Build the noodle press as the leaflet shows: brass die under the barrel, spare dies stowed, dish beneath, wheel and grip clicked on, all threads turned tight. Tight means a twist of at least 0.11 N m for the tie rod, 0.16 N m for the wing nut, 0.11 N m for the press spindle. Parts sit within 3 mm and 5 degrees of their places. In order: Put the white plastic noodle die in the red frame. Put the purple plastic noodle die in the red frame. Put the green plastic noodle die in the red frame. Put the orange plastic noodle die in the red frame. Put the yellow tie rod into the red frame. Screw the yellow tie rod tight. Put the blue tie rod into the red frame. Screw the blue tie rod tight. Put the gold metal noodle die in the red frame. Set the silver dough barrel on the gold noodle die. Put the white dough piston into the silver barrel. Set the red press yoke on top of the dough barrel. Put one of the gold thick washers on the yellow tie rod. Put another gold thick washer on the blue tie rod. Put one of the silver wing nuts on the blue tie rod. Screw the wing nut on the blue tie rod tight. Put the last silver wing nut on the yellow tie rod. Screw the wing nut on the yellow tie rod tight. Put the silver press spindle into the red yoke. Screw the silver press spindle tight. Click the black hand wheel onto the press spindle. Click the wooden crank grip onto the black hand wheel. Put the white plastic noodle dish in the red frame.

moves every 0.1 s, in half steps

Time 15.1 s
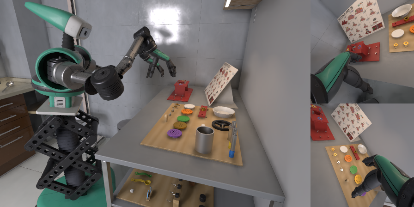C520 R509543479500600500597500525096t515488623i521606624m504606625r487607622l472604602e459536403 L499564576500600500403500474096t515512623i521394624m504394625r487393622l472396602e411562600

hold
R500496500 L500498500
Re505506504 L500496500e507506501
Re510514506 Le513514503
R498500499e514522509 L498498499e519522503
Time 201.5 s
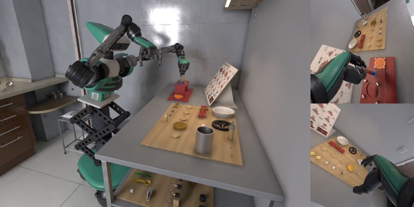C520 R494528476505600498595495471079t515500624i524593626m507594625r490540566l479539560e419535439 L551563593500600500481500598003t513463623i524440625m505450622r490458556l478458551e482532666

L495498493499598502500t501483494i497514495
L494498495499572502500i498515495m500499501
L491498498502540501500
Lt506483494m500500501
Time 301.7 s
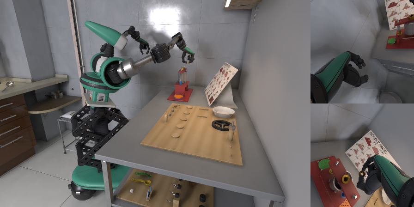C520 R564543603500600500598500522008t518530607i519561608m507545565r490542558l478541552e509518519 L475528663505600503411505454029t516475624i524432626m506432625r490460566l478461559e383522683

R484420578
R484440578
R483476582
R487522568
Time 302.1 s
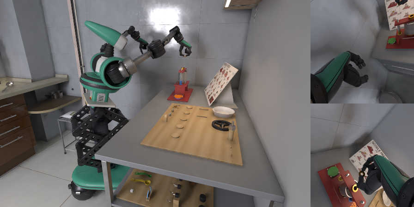C520 R561533620500600500598500522008t518530607i519561608m507545565r490542558l478541552e502513540 L475528663505600503411505454029t516475624i524432626m506432625r490460566l478461559e383522683

R495566540
R501584511
R501574498
R500548497
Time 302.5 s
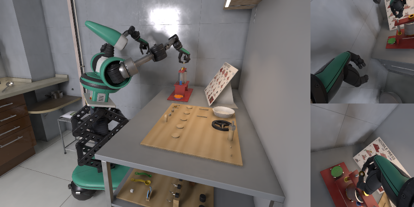C520 R561548623501600500598499522008t518530607i519561608m507545565r490542558l478541552e505519540 L476529663504600503411505454029t516475624i524432626m506432625r490460566l478461559e383522683

hold
hold
hold
hold
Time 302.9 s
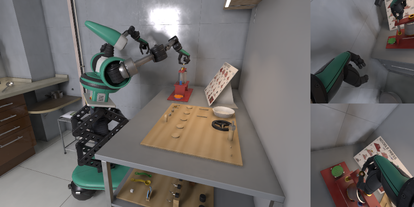C520 R560550623501600500598499522008t518530607i519561608m507545565r490542558l478541552e505520539 L475528664505600503411505454029t516475624i524432626m506432625r490460566l478461559e383522683

R501502498507500504500
R501502498515500507500
R503504497519500508500
R503504497519500508500
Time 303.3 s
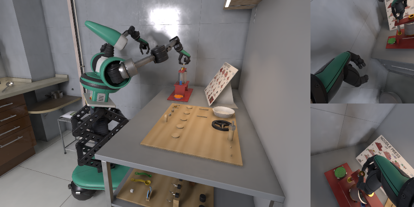C520 R561551623496599510598501522008t518530607i519561608m507545565r490542558l478541552e507521536 L475529663505600503411505454029t516475624i524432626m506432625r490460566l478461559e383522683

R503504500519500508500
R503502500518500510500
R501504498515500507500
R501506498512500505500
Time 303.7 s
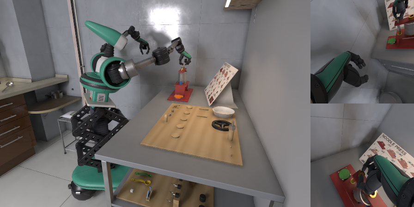C520 R561551623491597521597504522008t518530607i519561608m507545565r490542558l478541552e509523531 L475529663505600503411505454029t516475624i524432626m506432625r490460566l478461559e383522683

hold
hold
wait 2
R498500499
hold
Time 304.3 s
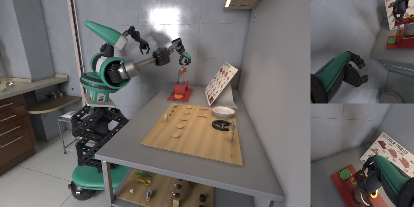C520 R561552623491597523597504522008t518530607i519561608m507545565r490542558l478541552e510524529 L475529664505600503411505454029t516475624i524432626m506432625r490460566l478461559e383522683

hold
hold
R500500497
R500502497
R500506497
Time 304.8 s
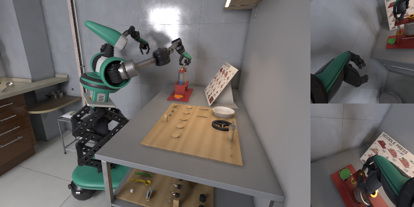C520 R561552623491597523597504522008t518530607i519561608m507545565r490542558l478541552e510524529 L475529663505600503411505454029t516475624i524432626m506432625r490460566l478461559e383522683

R501508498e501498498
R500508500e501498498
R500506500e501500498
Re503502500
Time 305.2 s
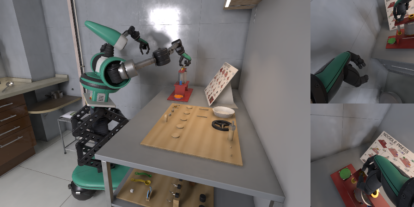C520 R561554623491597523597504522008t518530607i519561608m507545565r490542558l478541552e510524529 L475529663505600503411505454029t516475624i524432626m506432625r490460566l478461559e383522683

hold
R498498499
hold
hold
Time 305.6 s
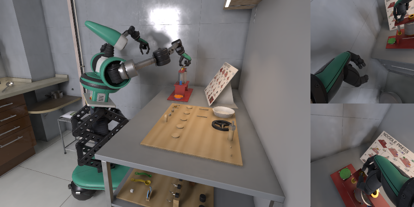C520 R561554623491597523597504522008t518531607i519561608m507545565r490542558l478541552e510524528 L475528663505600503411505454029t516475624i524432626m506432625r490460566l478461559e383522683

R500504500
R500510500
R498512499
R498512499
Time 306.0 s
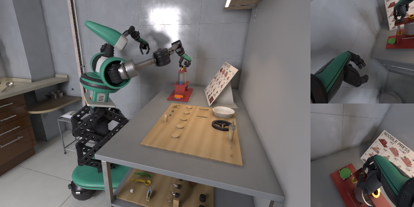C520 R561556623491597523597504522008t518531607i519561608m507545565r490542558l478541552e510525528 L476529663505600503411505454029t516475624i524432626m506432625r490460566l478461559e383522683

hold
hold
hold
Ri500497499
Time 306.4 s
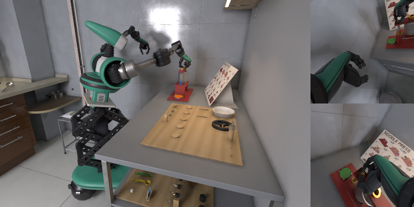C520 R561557623491597523597504522008t518531607i519561608m507545565r490542558l478541552e511525528 L475529664505600503411505454029t516475624i524432626m506432625r490460566l478461559e383522683

Rt500501500i500499500
Rt500499500i500501500
Rt500498500
Rt500497500i500502500
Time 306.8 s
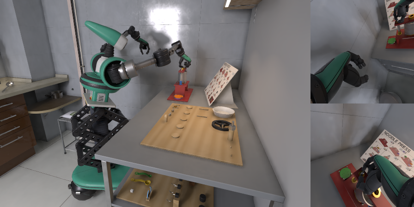C520 R561557623491597523597504522009t518529607i519562608m507545565r490542558l478541552e511525528 L475529663505600503411505454029t516475624i524432626m506432625r490460566l478461559e383522683

Rt499494500i499507500m500499504r500499503l500500502
Ri499507500m500500506r500499504l500500503
Rm500499507l500499503
Ri499502500m500500505r500500502l500500503
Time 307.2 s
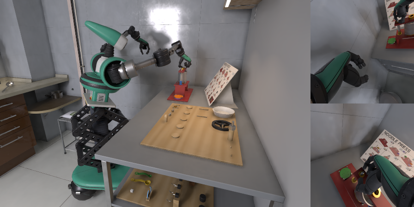C520 R561557623491597523597504522018t517524607i518569608m507544572r490541561l478540556e511525528 L475529663505600503411505454029t516475624i524432626m506432625r490460566l478461559e383522683

Rr500500502l500500502
Rr500500502
Rm500500501r500500502l501500501
R500496500r500500502
R500480500r500500502
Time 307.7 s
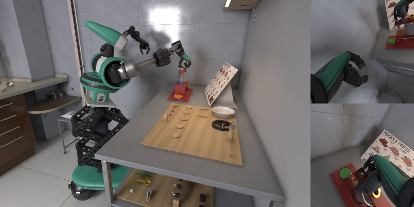C520 R561556623491597523597504522018t517524607i517570608m507544574r490541565l479541558e511525528 L475529663505600503411505454029t516475624i524432626m506432625r490460566l478461559e383522683

R500460500l500499501
R500444500r500499501
R498434499
R498418499l501499501
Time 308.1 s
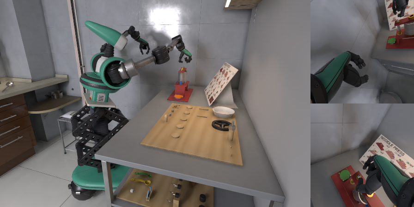C520 R561545623490597523597504522018t517524607i517570608m507544574r490540566l478539559e509522530 L475529663505600503411505454029t516475624i524432626m506432625r490460566l478461559e383522683

R498410490498504499500t500499500i500501500
R488436464497516500500
R480476434495530503500
R477520415495538503500
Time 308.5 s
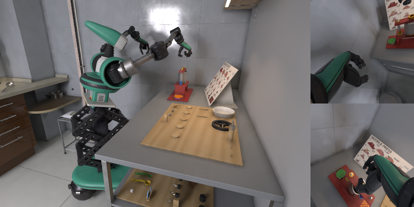C520 R558534614493597522600506508020t517523607i517571608m507544574r490540566l479539560e506515528 L475529664505600503411505454029t516475624i524432626m506432625r490460566l478461559e383522683

R476548410493542502500
R475564411492542504500
R475564411491542505500e503508434
R474566413492542506500e499506439
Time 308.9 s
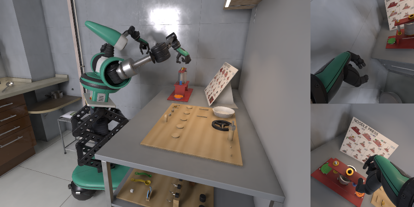C520 R554547596497598519597507478020t517523607i517571608m507544574r490540566l479539560e508517513 L476529664505600503411505454029t516475624i524432626m506432625r490460566l478461559e383523683

R474566410493542505500
R474566410492540504500
R475566411491540505500
R474566413491542505500
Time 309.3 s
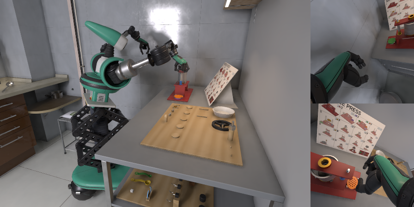C520 R548560578500599515587507451020t517523607i517571608m507544574r490540566l479539560e508520501 L475528663505600503411505454029t516475624i524432626m506432625r490460566l478461559e383523683

R474568413491542505500
R475566411492542504500e492514454
R475566411493542505500e488508456
R474566410493542505500e485504459
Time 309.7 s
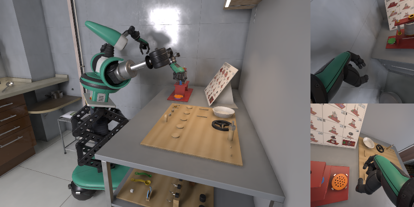C520 R543573560501599510568507427020t517523607i517571608m507544574r490540566l479539560e506523492 L475529663505600503411505454029t516475624i524432626m506432625r490460566l478461559e383523683

R474568410492542506500e485508459
R475564411492542504500e486516457
R474566413492542504500
R474566413492540504500
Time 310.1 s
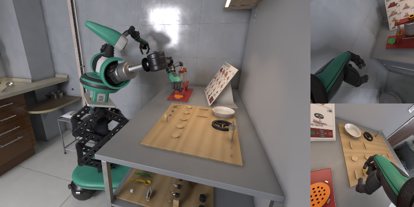C520 R538587541502600505544504410020t517523607i517571608m507544574r490540566l479539560e503526483 L475528663505600503411505454029t516475624i524432626m506432625r490460566l478461559e383523683

R475564414493540505500
R477558421493538505500
R482548435495532503500
R488528461496518502500
